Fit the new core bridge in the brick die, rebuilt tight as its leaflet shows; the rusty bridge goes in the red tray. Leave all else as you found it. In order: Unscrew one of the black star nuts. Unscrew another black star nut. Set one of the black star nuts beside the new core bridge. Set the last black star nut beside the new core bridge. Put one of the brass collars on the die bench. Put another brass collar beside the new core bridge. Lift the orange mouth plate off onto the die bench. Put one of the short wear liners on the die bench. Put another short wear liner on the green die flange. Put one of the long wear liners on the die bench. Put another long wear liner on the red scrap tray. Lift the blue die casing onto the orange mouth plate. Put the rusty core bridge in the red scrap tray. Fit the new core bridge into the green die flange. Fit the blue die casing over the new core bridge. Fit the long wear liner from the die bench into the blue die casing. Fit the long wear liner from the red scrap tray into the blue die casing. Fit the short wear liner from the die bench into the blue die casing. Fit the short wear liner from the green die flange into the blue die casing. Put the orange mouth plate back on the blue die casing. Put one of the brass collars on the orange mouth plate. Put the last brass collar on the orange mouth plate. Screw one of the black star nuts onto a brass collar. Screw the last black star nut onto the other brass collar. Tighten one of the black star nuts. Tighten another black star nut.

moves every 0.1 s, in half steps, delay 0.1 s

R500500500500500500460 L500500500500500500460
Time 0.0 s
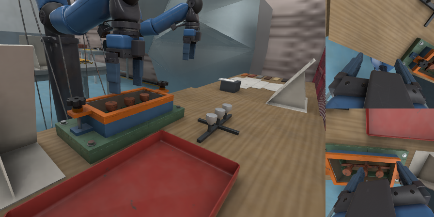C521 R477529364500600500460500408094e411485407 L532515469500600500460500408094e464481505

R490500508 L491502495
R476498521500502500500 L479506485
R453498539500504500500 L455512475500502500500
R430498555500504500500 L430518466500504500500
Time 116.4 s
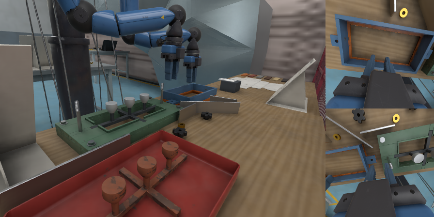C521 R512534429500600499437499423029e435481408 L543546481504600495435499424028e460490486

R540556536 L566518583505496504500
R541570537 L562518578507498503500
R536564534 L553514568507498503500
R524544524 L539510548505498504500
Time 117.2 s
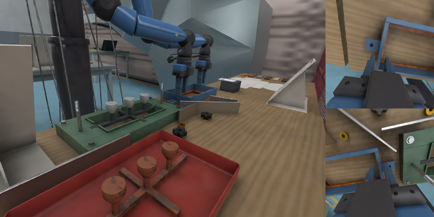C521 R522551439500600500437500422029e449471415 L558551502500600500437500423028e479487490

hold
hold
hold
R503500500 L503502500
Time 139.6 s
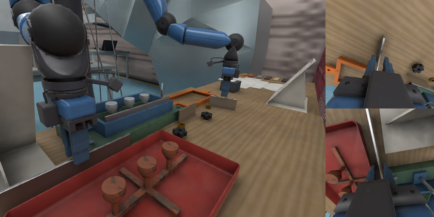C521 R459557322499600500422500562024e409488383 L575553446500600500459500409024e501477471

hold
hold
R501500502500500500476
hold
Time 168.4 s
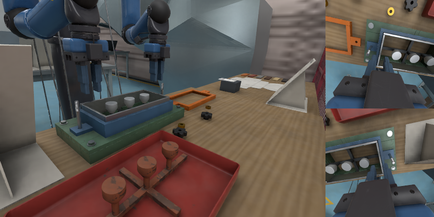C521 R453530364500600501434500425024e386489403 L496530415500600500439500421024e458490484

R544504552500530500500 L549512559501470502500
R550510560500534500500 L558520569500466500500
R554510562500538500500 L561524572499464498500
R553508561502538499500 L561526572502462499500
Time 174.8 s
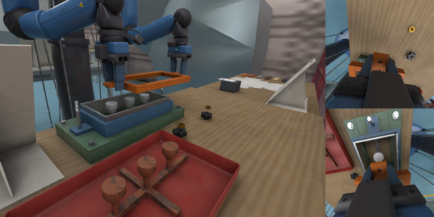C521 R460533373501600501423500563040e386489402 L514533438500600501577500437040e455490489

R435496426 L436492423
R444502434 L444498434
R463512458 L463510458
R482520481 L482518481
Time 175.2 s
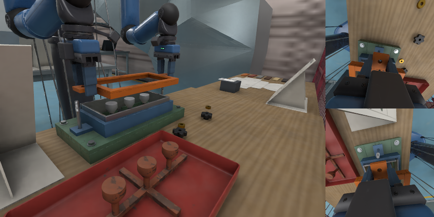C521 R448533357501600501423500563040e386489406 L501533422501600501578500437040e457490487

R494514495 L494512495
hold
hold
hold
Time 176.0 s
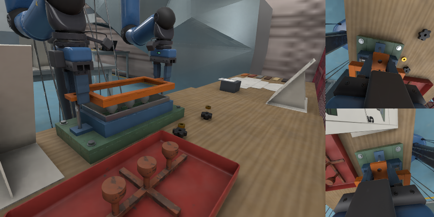C521 R447537355501600501423500563040e385489406 L500537421500600501577500437040e457490487

R498512501 L497512502
R498514501 L498512501
R498514501 L498512501
R498514501 L498512501
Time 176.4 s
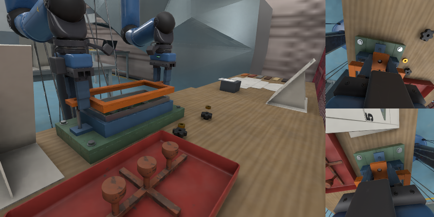C521 R447541356501600501423500563040e385489407 L500541421500600501577500437040e456490487

R498506501
hold
L498492501
hold
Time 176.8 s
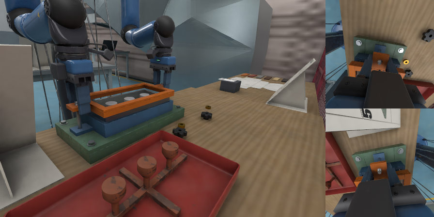C521 R447544356501600501423500563040e385489407 L500543421500600501577500437040e456490488

hold
R498494501498498501500 L497496502497498500500
R498496501 L497498502
R498502501 L498504501
R498510501498500501500 L498508501
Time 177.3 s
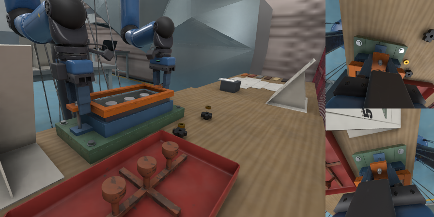C521 R447544355501600500422500563040e385489407 L500545421500600500578500437040e456490488

R498514501 L498514501
R498514501 L498514501
R497508502 L498516501
hold
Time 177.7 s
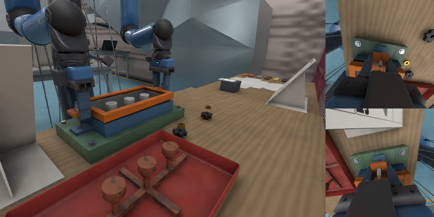C521 R447548356502600500423502563040e385489407 L500546421502600500578499437040e456490488

R498498501
hold
R498494501 L498514501
R498486501 L498506501
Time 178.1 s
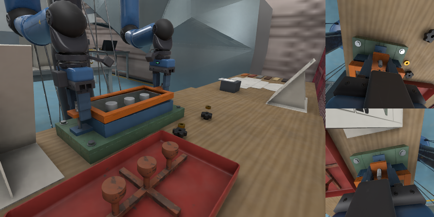C521 R447548356501600500422501563040e385489407 L500546421501600500578499437040e456490488

R498476501 L498496501
R498470501 L498486501
R500470503 L498476501
R500478503 L498480501
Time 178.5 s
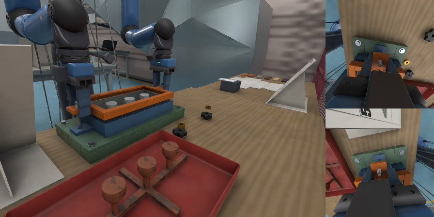C521 R447544355499600499422500563040e385489407 L500544421499600499578500437040e456490488

hold
hold
R501492502
hold
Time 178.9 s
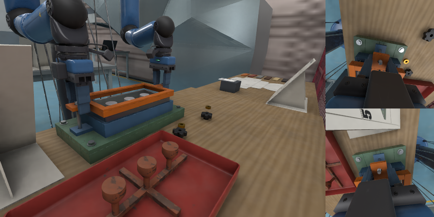C521 R446544355499600499422500563040e385489407 L499544421500600499578500437040e456490488

L500496503502500499500
R500496503 L500498503
R501502502503498500500 L500504503
R501508502 L500510503
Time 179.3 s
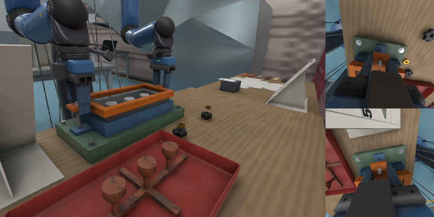C521 R447544355499600499422500563040e385489406 L500545421499600499578500437040e456490488

R500512503502500499500 L501516502502500499500
R500514503 L500516500
R498514504 L498510501
hold
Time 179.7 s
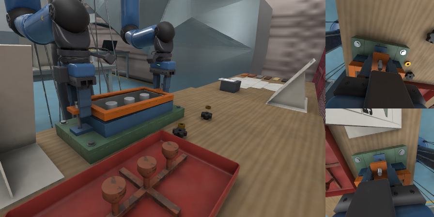C521 R447546355499600498422500563040e385489406 L500548421499600499578500437040e456490488

hold
R498504504 L500488500
R498494504 L500478500
R500484503 L500470500
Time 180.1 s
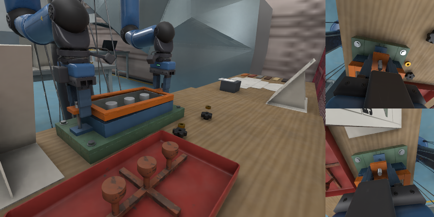C521 R447546355500600500422500563040e385489406 L500547421499600500578501437040e456490488

R498476501 L498468501
R498480501 L498478501
L498488501
R498494501 L500492500497500502500
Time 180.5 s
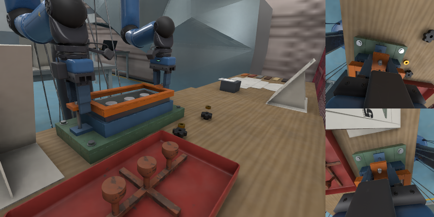C521 R447543356500600500422500563040e385489406 L500544421500600501578500437040e456490488

hold
hold
R497496502 L498494501
R497498502 L497496500
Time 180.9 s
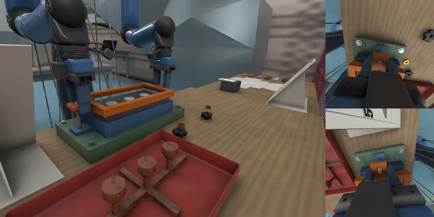C521 R447543356500600501422500563040e385489407 L500544421499600500578501437040e456490488

R497506502 L496502501
R498512501 L497508500
R498516501 L498512501
R498516501 L500514500497500500500
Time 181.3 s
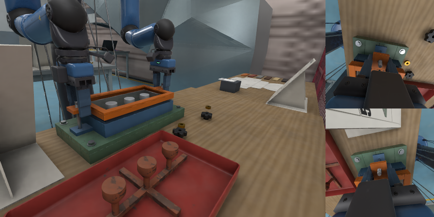C521 R447547356500600501422500563040e385489407 L500547421499600500578501437040e456490488

R498508501 L498508501
hold
hold
R498502501498500501516 L498502501500500500516
hold
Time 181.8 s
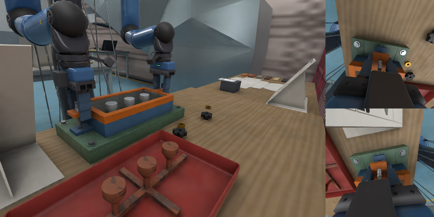C521 R447548356500600500422500563040e385489407 L500548421500600500578500437040e456490488

hold
hold
hold
hold
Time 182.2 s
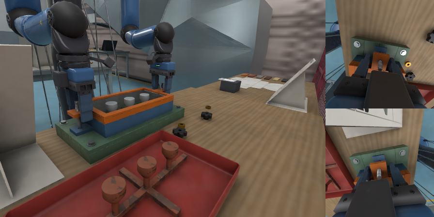C521 R446548356500600500422500563056e385489407 L500549421499600500578500437056e456490488

R500490500 L500490500
R500474500 L500474500
R501460502500498500500 L500458500
R504448502 L501444502
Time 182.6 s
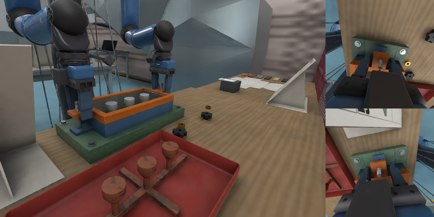C521 R447545356500600500422500563056e385489407 L500545421500600500578500437056e456490488

R519454509500492500489 L513444505500498500489
R541476517500484500500 L534454513500496500500
R563494527500474500500 L548472515500496500500
R579504532501468502500 L549496514500496500500
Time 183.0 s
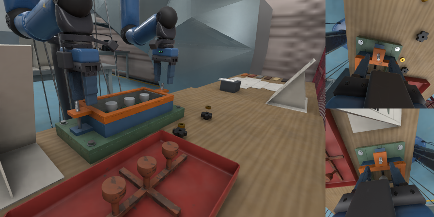C521 R453537359500600499417500556052e388490403 L504534423500600499579500438055e458490486

R587508537500466500500 L554520518502496499500
R590508537502466499500 L565538523502494499500
R588508538502464499500 L574548526500494500500
R587506537502464499500 L580552530500494500500
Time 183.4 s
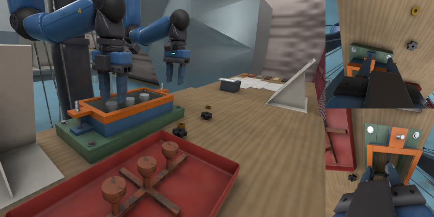C521 R472539367499600499405500532045e400490396 L517540427499600500581500441045e461490482

R587504537502464499500 L584552529500494497500
R588500538502464499500 L584550529500494497500
R588496538499466498500 L584548529502492499500
R587494537499466498500 L584548529500492500500
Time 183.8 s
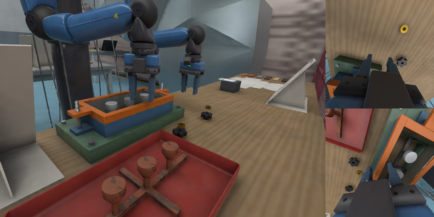C521 R491540376500600499400500505045e415488393 L535551434499600500584501445045e471489478

R584498536502466499500 L583546527499494498500
R580508534502466499500 L580544527500494497500
R571532531500470500500 L565536523500494497500
R556562524500478500500 L545524515
